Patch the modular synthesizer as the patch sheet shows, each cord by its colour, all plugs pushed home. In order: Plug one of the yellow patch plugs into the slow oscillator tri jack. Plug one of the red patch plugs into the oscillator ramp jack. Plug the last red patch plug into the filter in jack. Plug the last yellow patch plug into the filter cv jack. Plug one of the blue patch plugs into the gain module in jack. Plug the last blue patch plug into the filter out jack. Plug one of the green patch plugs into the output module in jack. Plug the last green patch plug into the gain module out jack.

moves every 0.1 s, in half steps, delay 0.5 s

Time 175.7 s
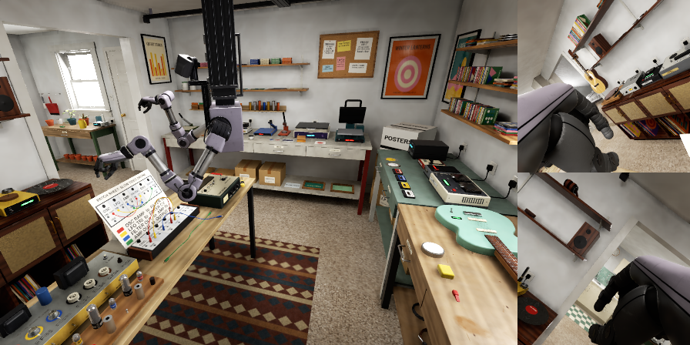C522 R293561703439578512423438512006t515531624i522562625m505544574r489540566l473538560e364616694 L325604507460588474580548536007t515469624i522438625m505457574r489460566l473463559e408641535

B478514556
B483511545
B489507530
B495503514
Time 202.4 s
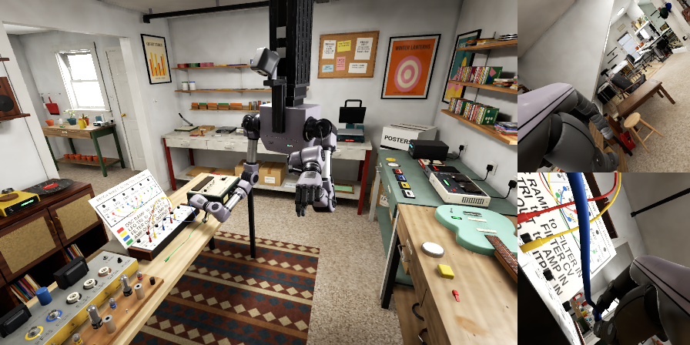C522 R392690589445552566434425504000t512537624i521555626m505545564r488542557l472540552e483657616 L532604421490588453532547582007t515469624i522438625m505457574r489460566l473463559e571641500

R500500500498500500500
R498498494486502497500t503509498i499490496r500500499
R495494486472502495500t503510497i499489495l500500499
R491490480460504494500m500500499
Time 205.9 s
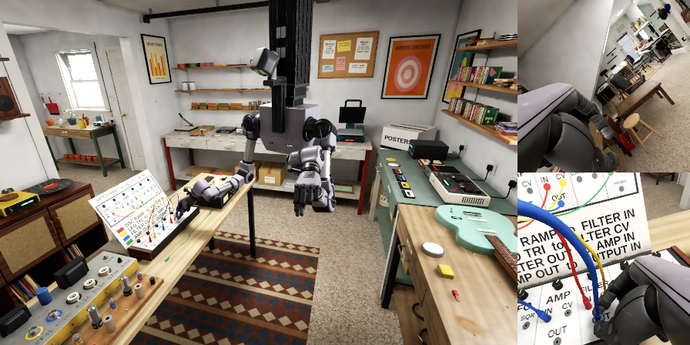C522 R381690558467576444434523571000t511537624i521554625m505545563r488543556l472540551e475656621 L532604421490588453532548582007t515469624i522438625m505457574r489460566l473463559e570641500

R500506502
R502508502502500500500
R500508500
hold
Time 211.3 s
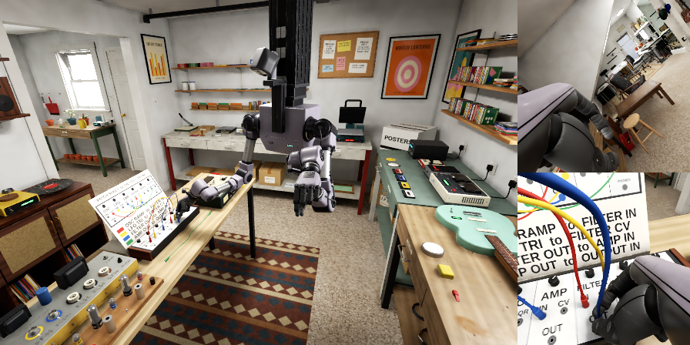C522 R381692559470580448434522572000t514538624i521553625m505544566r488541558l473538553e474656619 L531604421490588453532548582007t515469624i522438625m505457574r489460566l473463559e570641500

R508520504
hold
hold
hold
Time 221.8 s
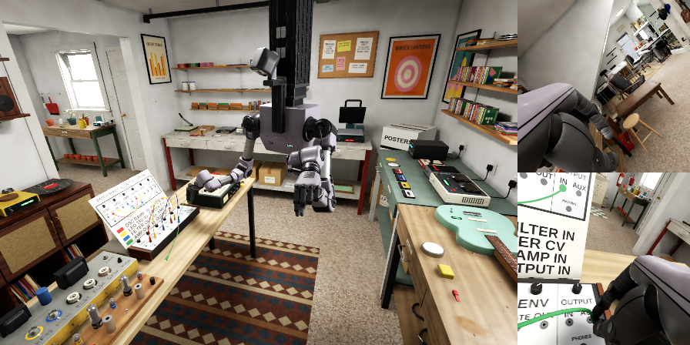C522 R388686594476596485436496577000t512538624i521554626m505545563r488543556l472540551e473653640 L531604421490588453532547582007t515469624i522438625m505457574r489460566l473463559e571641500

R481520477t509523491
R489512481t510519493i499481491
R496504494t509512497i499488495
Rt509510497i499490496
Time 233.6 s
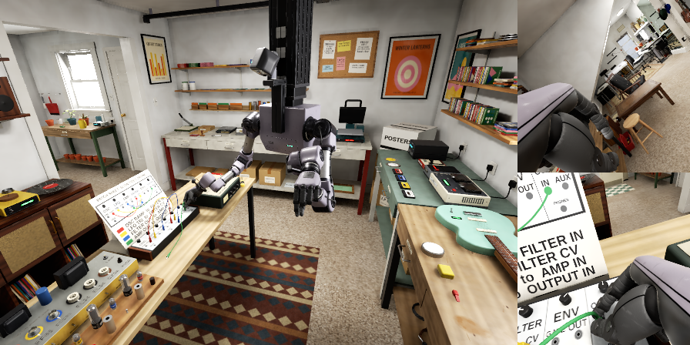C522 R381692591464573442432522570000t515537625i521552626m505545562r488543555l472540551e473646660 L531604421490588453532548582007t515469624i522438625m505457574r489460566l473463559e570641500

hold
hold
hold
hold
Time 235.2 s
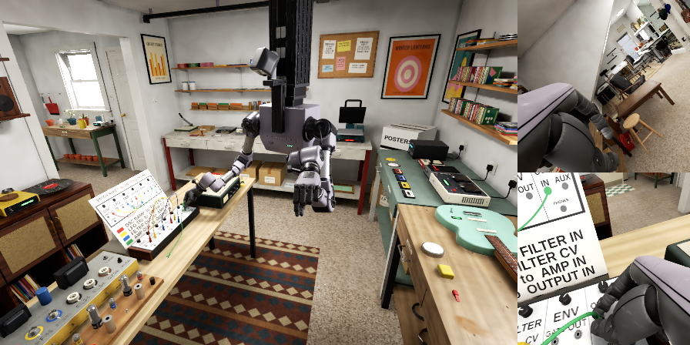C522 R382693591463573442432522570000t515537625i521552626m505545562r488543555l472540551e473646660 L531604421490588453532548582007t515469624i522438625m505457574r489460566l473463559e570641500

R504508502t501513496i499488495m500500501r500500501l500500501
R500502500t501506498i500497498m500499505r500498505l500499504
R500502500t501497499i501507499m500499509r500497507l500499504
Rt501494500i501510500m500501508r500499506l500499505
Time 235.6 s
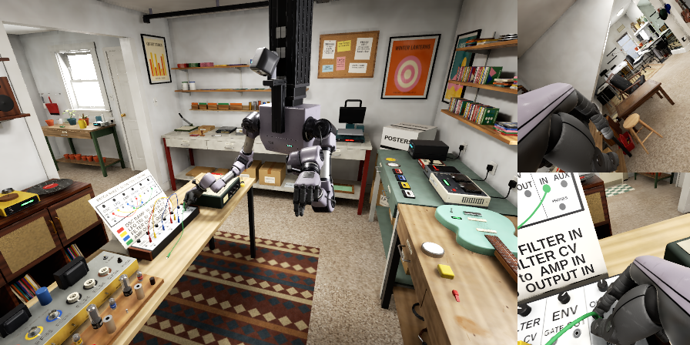C522 R382693591463573442432522570000t515537625i521552626m505545562r488543555l472540551e474646659 L531604421490588453532548582007t515469624i522438625m505457574r489460566l473463559e570641500

Rt500493500i501510500m500500506r500500506l500499505
Rm500500504r500500504
Rt500498500i500501500
hold
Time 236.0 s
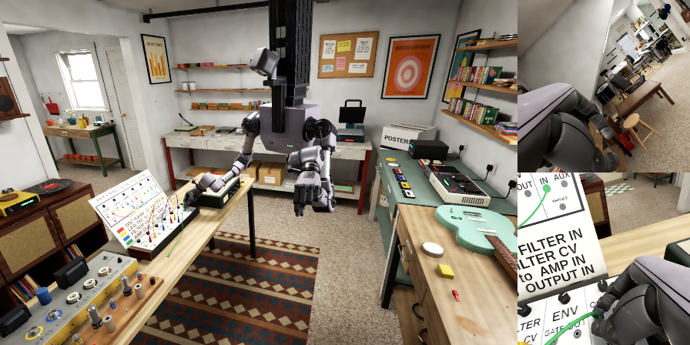C522 R382693591464574443433522571000t514537625i521553626m505544565r488541558l473539553e473646659 L531604421490588453532548582007t515469624i522438625m505457574r489460566l473463559e570641500

Rt500501500l500500501
hold
hold
hold
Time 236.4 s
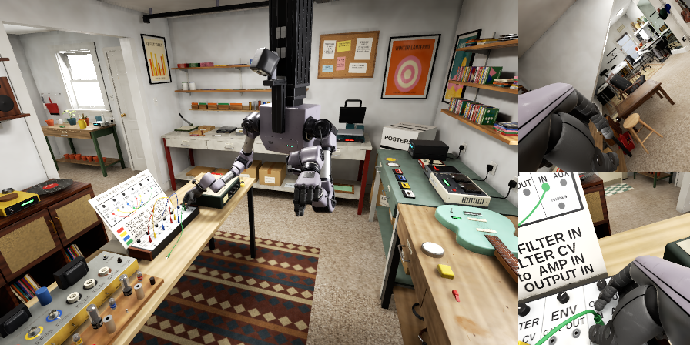C522 R382693591464574443433522571008t515530624i522563625m505544574r489540566l473538559e473646659 L531604421490588453532548582007t515469624i522438625m505457574r489460566l473463559e570641500

hold
R506480508 L498478496498500502500
R511458517 L498452494496502504500
R515438517 L496428490492502506500
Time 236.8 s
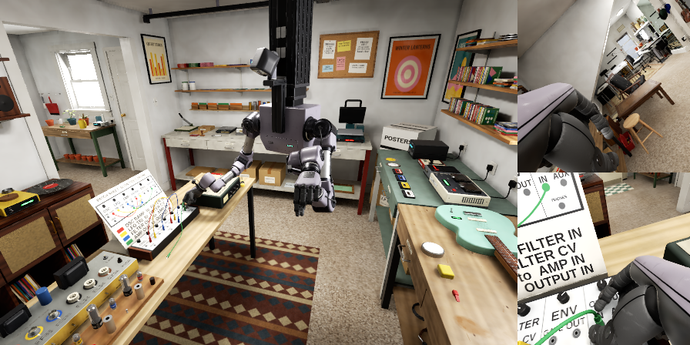C522 R382693591464574443433522571007t515531624i522562625m505544574r489540566l473538560e473646659 L532604421490588453532548582007t515469624i522438625m505457574r489460566l473463559e570641500

R518424509502498502500 L497410488490502506500
R509416488510488506500 L495402486490504506500
R501412468517478513500 L495394484490504508500
R494414452523470517500 L495402486490502508500
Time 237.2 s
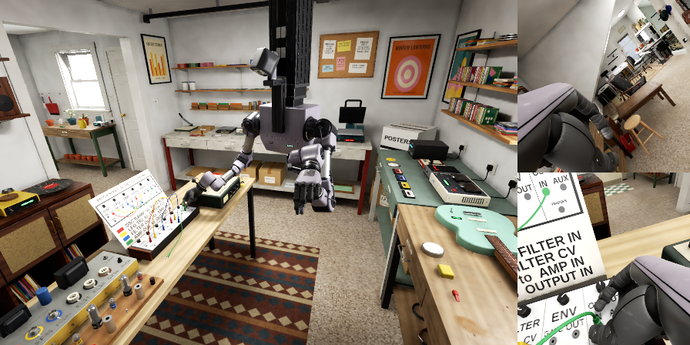C522 R383690592464574443433522571007t515531624i522562625m505544574r489540566l473538560e473645661 L531601421489587452532549581007t515469624i522438625m505457574r489460566l473463559e570640499

R491416444527464519500 L497412488490502506500
R487418441529462519500 L496434490494502506500
R489420441529462519500 L498454494496502504500
R489418439529462521500 L498476498
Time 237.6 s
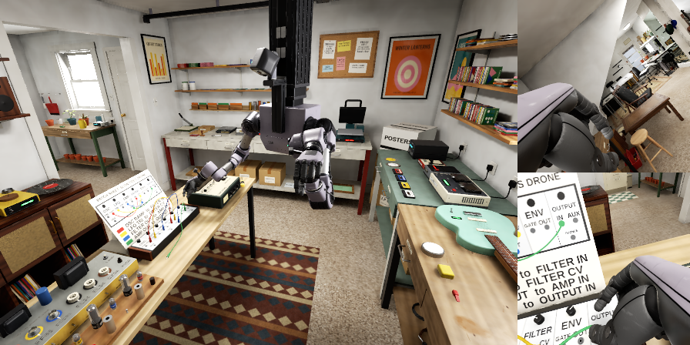C522 R385673592465575445428516567007t515531624i522562625m505544574r489540566l473538560e467637670 L530581418484583446531556577007t515469624i522438625m505457574r489460566l473463559e565630489

R489418439529462521500
R491420442529464521500
R491420444529464521500
R491422442529464521500
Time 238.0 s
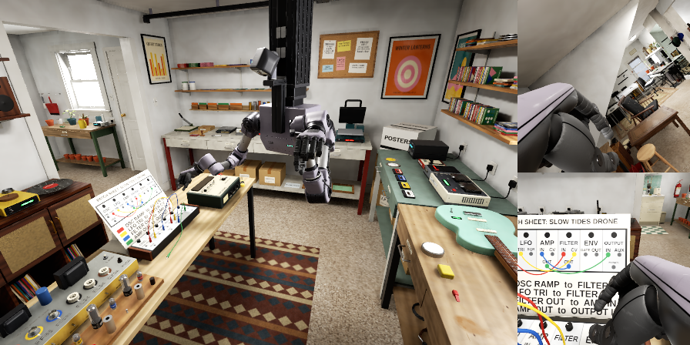C522 R383655580468581452412493547007t515531624i522562625m505544574r489540566l473538560e462641662 L529563415479579442530561573007t515469624i522438625m505457574r489460566l473463559e559618481

R491422442529462519500
R491422442529462519500
R489420441529462521500
R491424444529464521500
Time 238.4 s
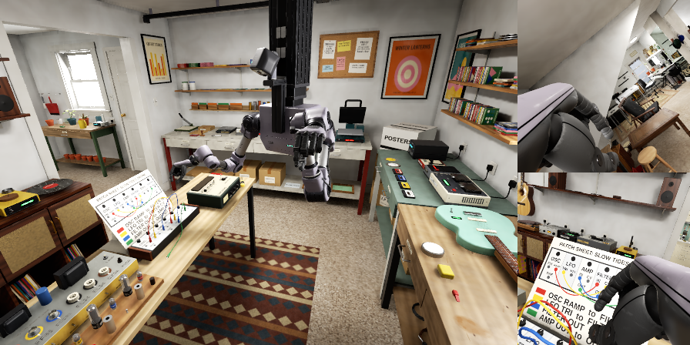C522 R381637568467586461406471516007t515531624i522562625m505544574r489540566l473538560e457646645 L529561415479578442530562573007t515469624i522438625m505457574r489460566l473463559e558616480

R492426446527466519500
R494444458521474515500
R495460470516480511500
R499478486508490506500
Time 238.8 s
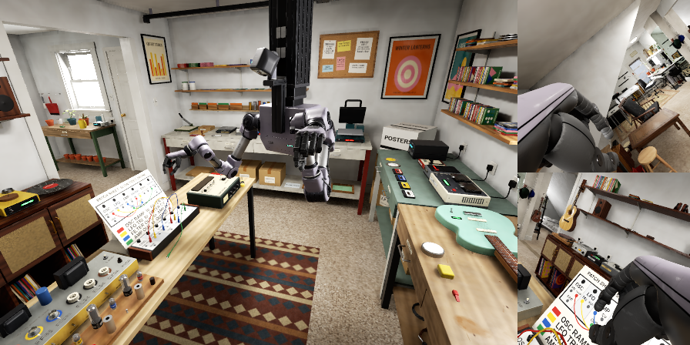C522 R379620555463588471412457481007t515531624i522562625m505544574r489540566l473538560e450647624 L529561415479578441530562572007t515469624i522438625m505457574r489460566l473463559e558616480

hold
hold
hold
hold
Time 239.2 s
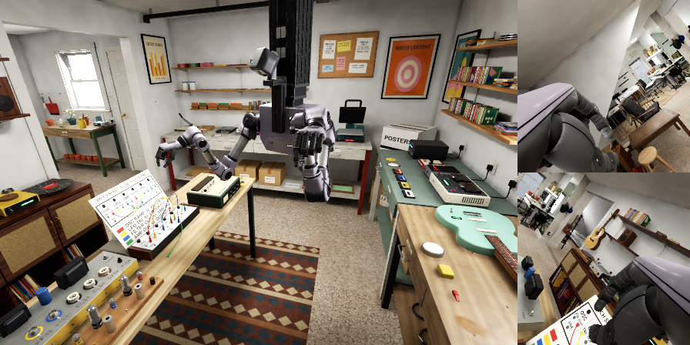C522 R377605545458588478425452453007t515531624i522562625m505544574r489540566l473538560e444642603 L529561415479578441530562572007t515469624i522438625m505457574r489460566l473463559e558616480

hold
hold
L498500498
hold
hold
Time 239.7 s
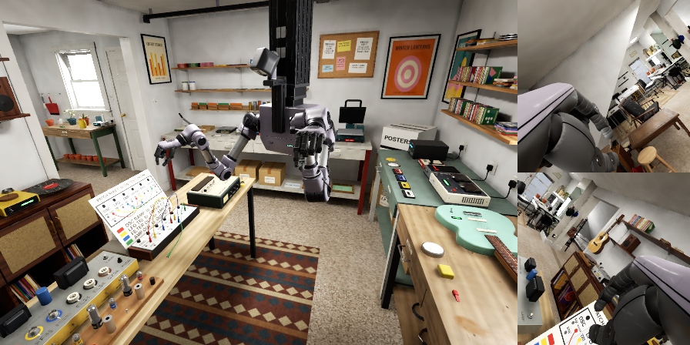C522 R377604544457588479427452451007t515531624i522562625m505544574r489540566l473538560e443640600 L529561415479578442530562572007t515469624i522438625m505457574r489460566l473463559e558616480

hold
B502497498
B506487491
B512473482
B517460473
L498500502 B521452468
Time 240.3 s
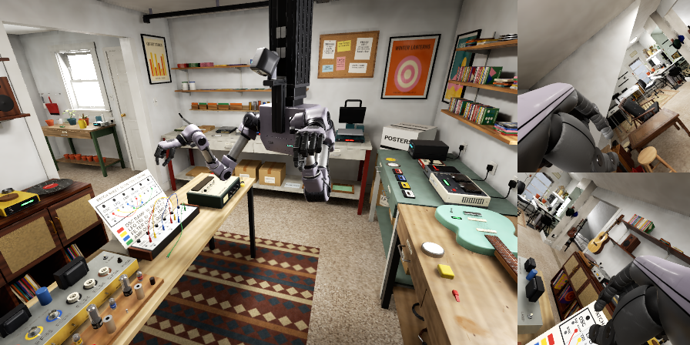C522 R377604544457588479427452451007t515531624i522562625m505544574r489540566l473538560e443640600 L529561414479578442530562572007t515469624i522438625m505457574r489460566l473463559e558616480

B522448466
B522449466
B520454468
B516464475
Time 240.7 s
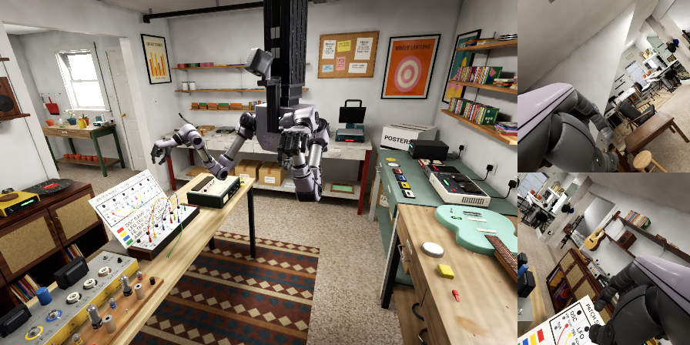C522 R367604552456588480426452454007t515531624i522562625m505544574r489540566l473538560e438640604 L514561417477578442533562571007t515469624i522438625m505457574r489460566l473463559e549616481

B510477484
B505489492
B505493495
B511485489
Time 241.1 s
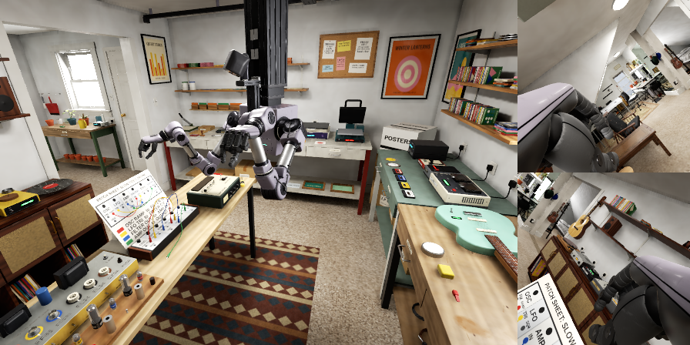C522 R339604577454587485421452461007t515531624i522562625m505544574r489540566l473538560e416640622 L472561428471578445540562568007t515469624i522438625m505457574r489460566l473463559e514616487

B520472479
B527461471
B531455467
B532452465
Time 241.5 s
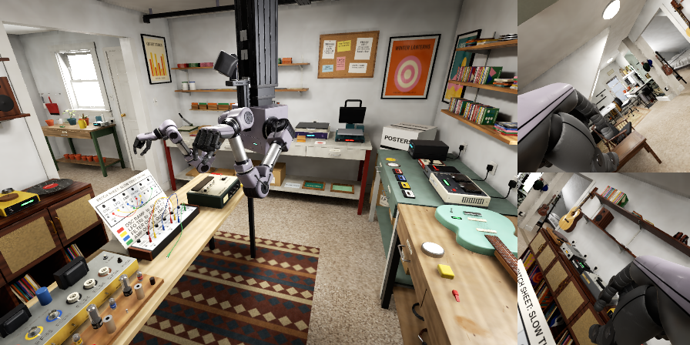C522 R329604589453588487420452465007t515531624i522562625m505544574r489540566l473538560e406640632 L455561434469578446543562566007t515469624i522438625m505457574r489460566l473463559e496616492

B531454467
B527461471
B520470478
B512482486
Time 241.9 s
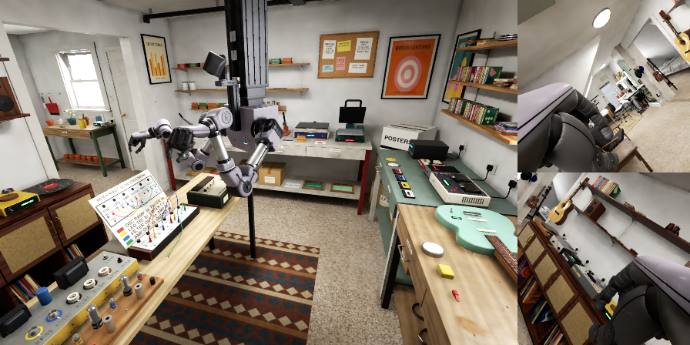C522 R313604604453588490417452471007t515531624i522562625m505544574r489540566l473538560e395640640 L428561441465578449547562563007t515469624i522438625m505457574r489460566l473463559e477616496

B506493494
B508493493
B517484485
L496500502500500502500 B527473475
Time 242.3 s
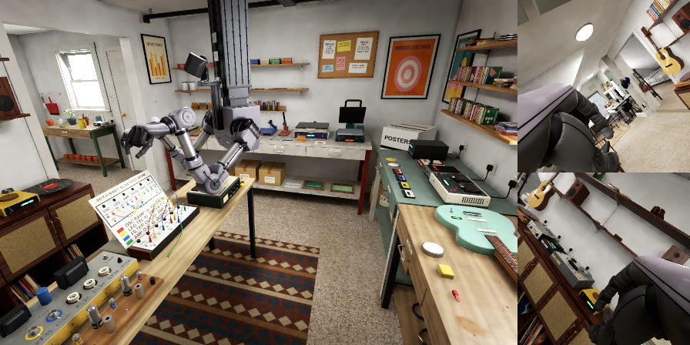C522 R292603628452587495415452479007t515531624i522562625m505544574r489540566l473538560e376640657 L390561455460578452553562558007t515469624i522438625m505457574r489460566l473463559e443616505

B536465468
B540461466
B540460465
B537462467
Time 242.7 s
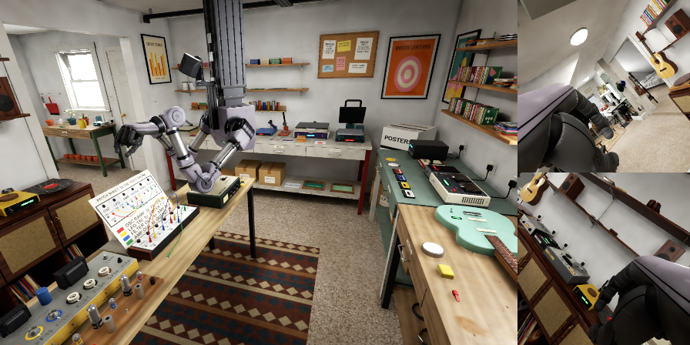C522 R287604635452588496414452481007t515531624i522562625m505544574r489540566l473538560e370640663 L380561459459578453555562556007t515469624i522438625m505457574r489460566l473463559e432616509

B530470473
B522478480
B511490490
hold
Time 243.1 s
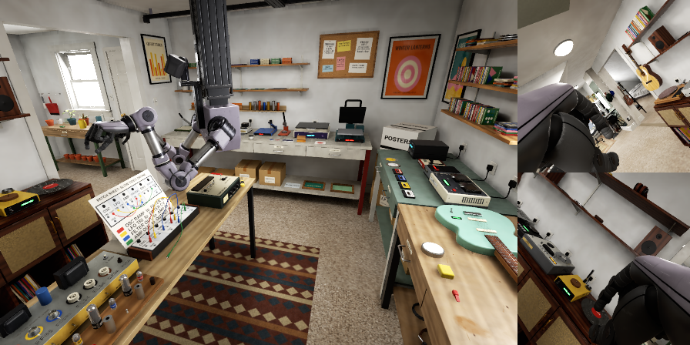C522 R267604658452588501413452490007t515531624i522562625m505544574r489540566l473538560e355640676 L343561473454578457559562551007t515469624i522438625m505457574r489460566l473463559e403616517

hold
hold
hold
hold
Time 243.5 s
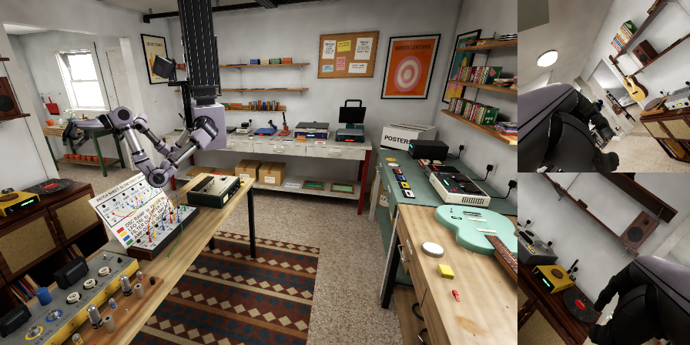C522 R254603677452587505412452496007t515531624i522562625m505544574r489540566l473538560e341640690 L315561487451578461563562546007t515469624i522438625m505457574r489460566l473463559e375616527

L502504500t500501500i500499500
L510524500496498500500
L522550501490496500500
L536580504486496499500t500501500i500499500
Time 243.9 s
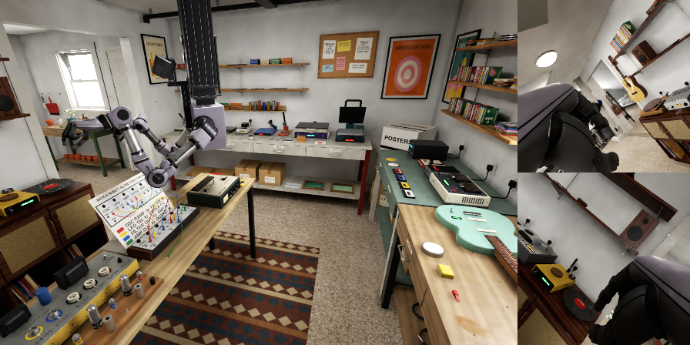C522 R254604677452588505412452496007t515531624i522562625m505544574r489540566l473538560e341640690 L316561487451578461563562546007t515469624i522438625m505457574r489460566l473463559e374616528

L548598506482496497500
L554606508480498493500
L558612511478498491500
L560610509479500487500
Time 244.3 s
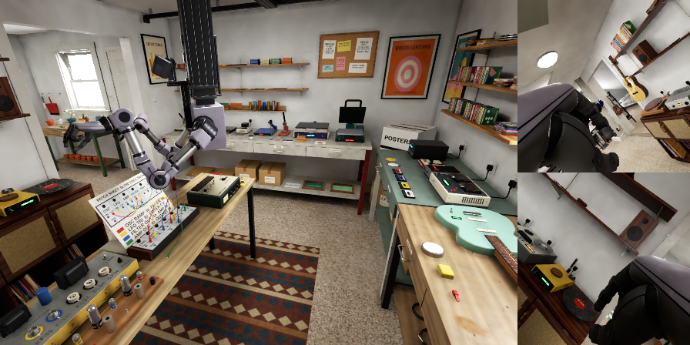C522 R254604677452588505412452496007t515531624i522562625m505544574r489540566l473538560e341640690 L317565487451577459563563545008t515470624i522437625m505457574r489460566l473463559e376618528

L558612509479502483500
L558614507479504481500
L556614507481506479500
L554612506479508477500
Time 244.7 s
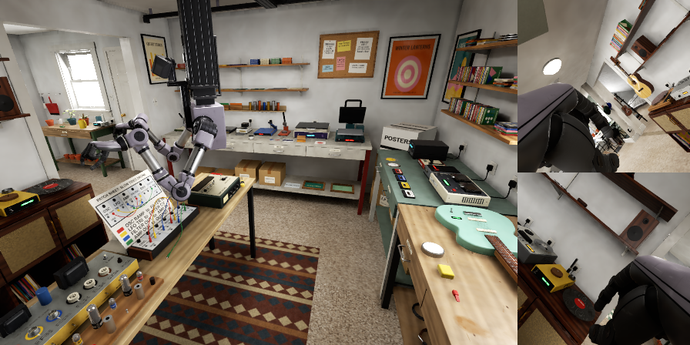C522 R254604677452588505412452496007t515531624i522562625m505544574r489540566l473538560e340640690 L328586488455572447564567537009t515471624i522436625m505457574r489460566l473463559e399637529

L552614508479510475500
L553616512479512475500
L555614513479514477500
L557612515481514477500
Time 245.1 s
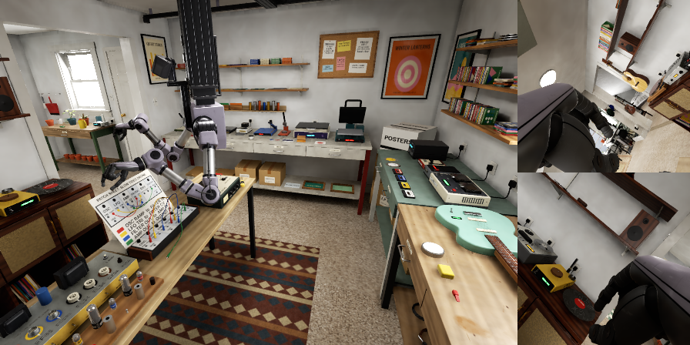C522 R254604677452588505412452496007t515531624i522562625m505544574r489540566l473538560e340640691 L341611490463567436573564525009t515471624i522436625m505457574r489460566l473463559e436644530

L557610517485510479500
L555610517489506481500
L557610517493504484500
L557608517497500488500
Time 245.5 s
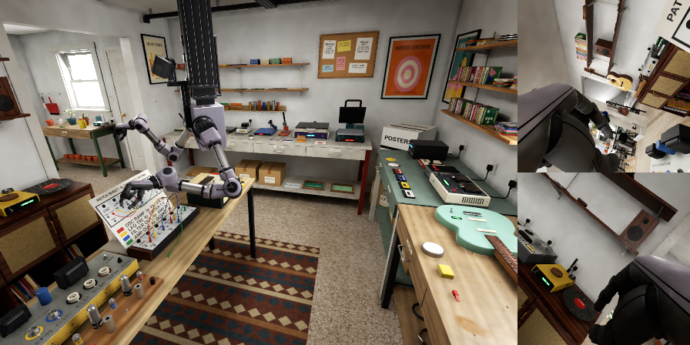C522 R254604677452588505412452496007t515531624i522562625m505544574r489540566l473538560e340640690 L353636492470562427585552509009t515471624i522436625m505457574r489460566l473463559e465636532

L557610519500494490500
L551606522506492492500
L545600524508492494500
L529590515506494496500
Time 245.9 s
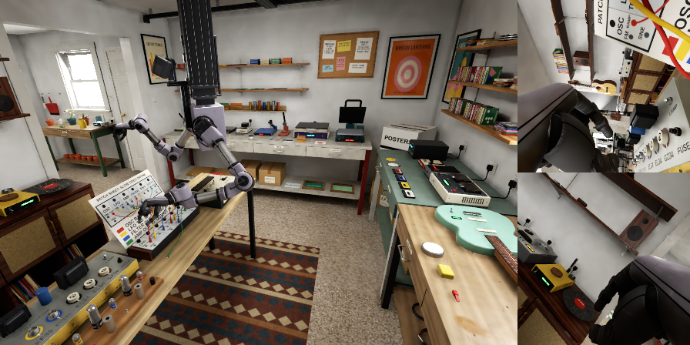C522 R254604677452588505412452496007t515531624i522562625m505544574r489540566l473538560e340640690 L366660496474557422592539497009t515471624i522436625m505457574r489460566l473463559e480630537

L514580509504496498500
L504566502
L500548500
L500526500
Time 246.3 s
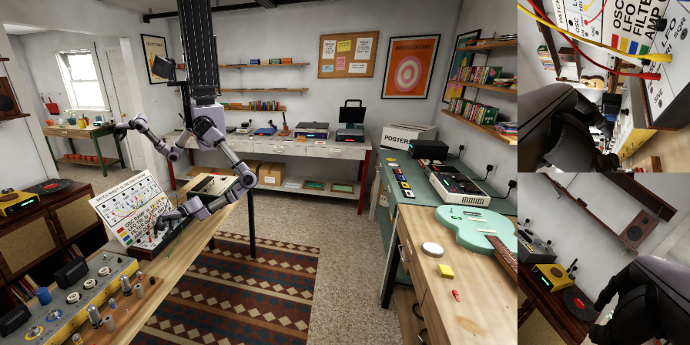C522 R254604677452588505412452496007t515531624i522562625m505544574r489540566l473538560e340640690 L378684501481559422595532501009t515471624i522436625m505457574r489460566l473463559e485632549

L500508500
hold
hold
hold
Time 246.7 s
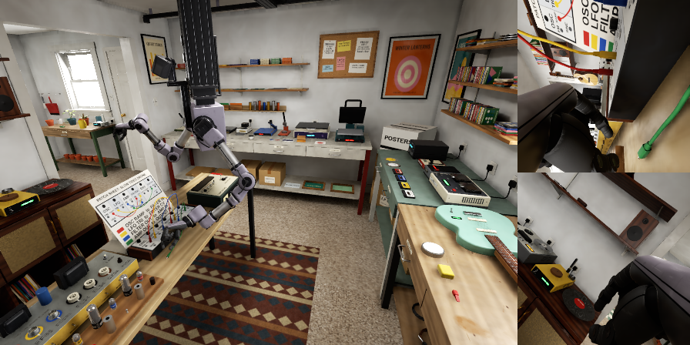C522 R254604677452588505412452496007t515531624i522562625m505544574r489540566l473538560e340640690 L382700502484561422595531505009t515471624i522436625m505457574r489460566l473463559e482637555

hold
hold
L502498500
hold
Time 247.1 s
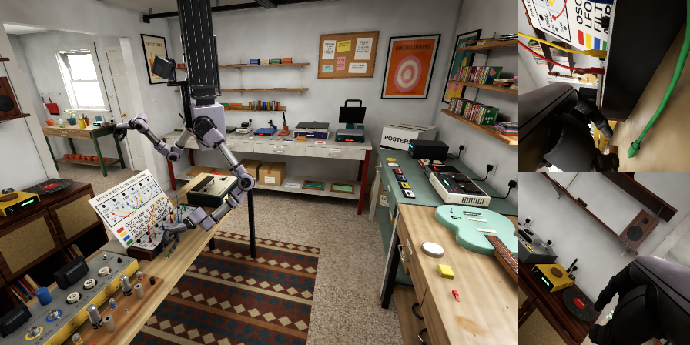C522 R254604677452588505412452496007t515531624i522562625m505544574r489540566l473538560e341640690 L382702502484561423595531505009t515471624i522436625m505457574r489460566l473463559e480639556

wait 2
L502518498
L504534498
L502536500
L500530500
L500518500
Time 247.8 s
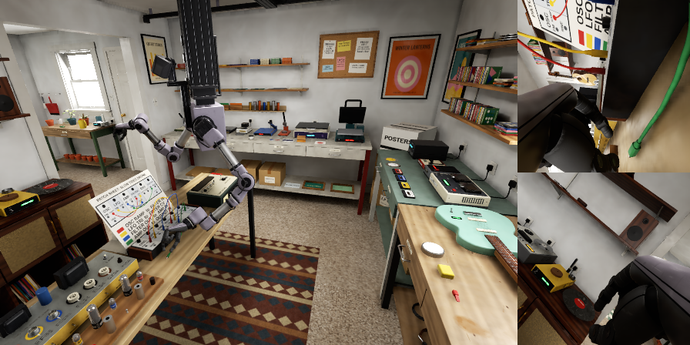C522 R254604677452588505412452496007t515531624i522562625m505544574r489540566l473538560e340640690 L382702502484561423595531505009t515471624i522436625m505457574r489460566l473463559e480638555

hold
Lt504502501
Lt505503501
Lt505501501i500501500
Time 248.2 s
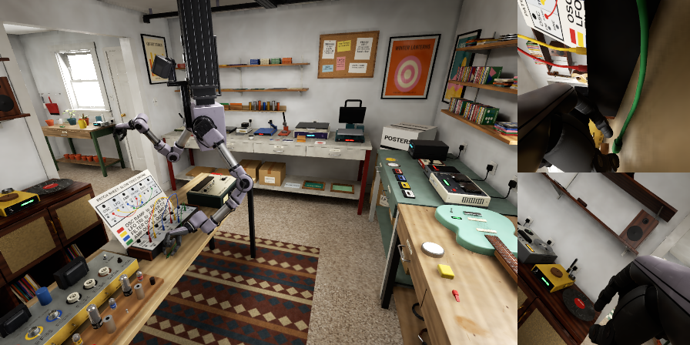C522 R254604677452588505412452496007t515531624i522562625m505544574r489540566l473538560e340640690 L382709502484561423595531505009t514470624i522436625m505457574r489460566l473463559e478640556

Lt504498501i500504500
Li500504500
Lt504497501i500505500
Lt504496501i500505500
Lt504496500i500505500
Lt504495500i500505500
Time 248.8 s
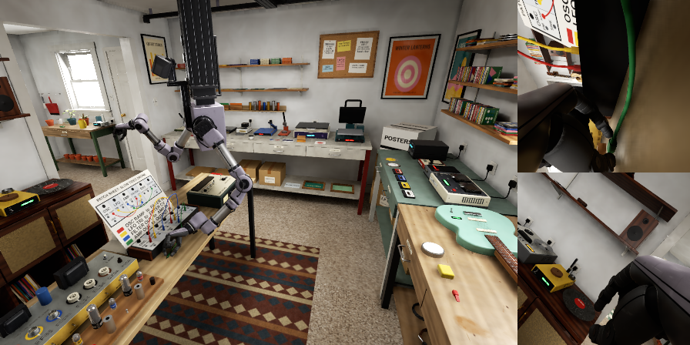C522 R254604677452588505412452496007t515531624i522562625m505544574r489540566l473538560e341640690 L382709502484561423595531505006t512468623i522437625m505457574r489460566l473463559e477641556

Lt504494500i500506500
Lt504496499i500503499
Lt504493497i500507496m500500498r500500498l500500498
Lt503493497m500500497r500500497
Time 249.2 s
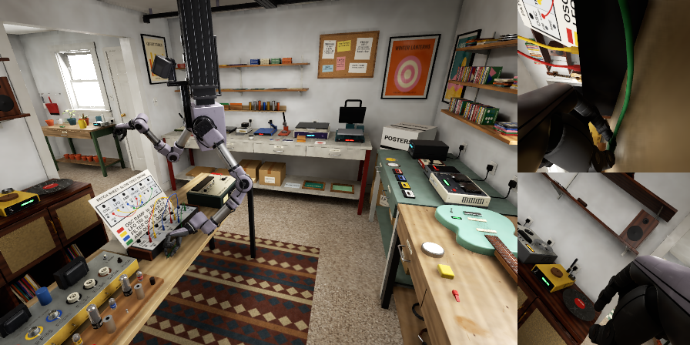C522 R254604677452588505412452496007t515531624i522562625m505544574r489540566l473538560e341640690 L383710502484561423595531505000t511465624i521443626m505457574r489460566l473463559e477641556

Lt503491498i499510497m500500497l500500497
Lm500500497r500500497
hold
Lm500500497r500500497l500500498
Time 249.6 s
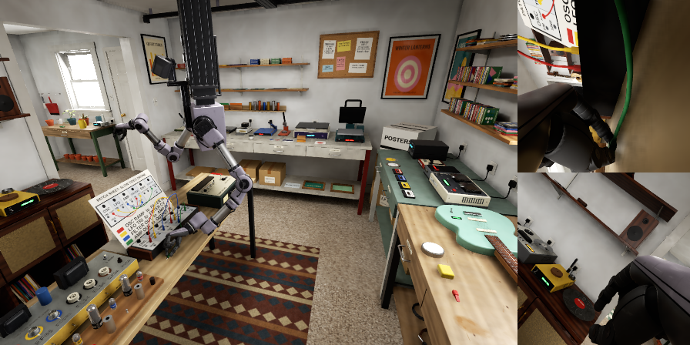C522 R254604677452588505412452496007t515531624i522562625m505544574r489540566l473538560e340640690 L382710502484561423595531505000t512463625i521444626m505457574r489460566l473463559e477641556

L500500500
L500486502500502502500m500500497r500499497l500500498
L496468504502504506500
L483456511505508518500t502494498i499507497m500499498r500499499l500499499
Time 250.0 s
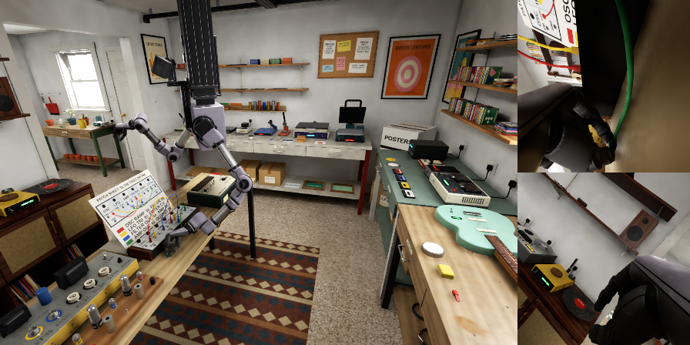C522 R254604677452588505412452496007t515531624i522562625m505544574r489540566l473538560e340640690 L382710502483561423595532505000t512462624i521445626m505457570r489460562l473462556e477641556

L471452523507514532500i500506498m500499500
L469452527508516538500m500499501r500500501l500499500
L469456525508516538500m500500502r500500502l500499501
L473478517507512526500
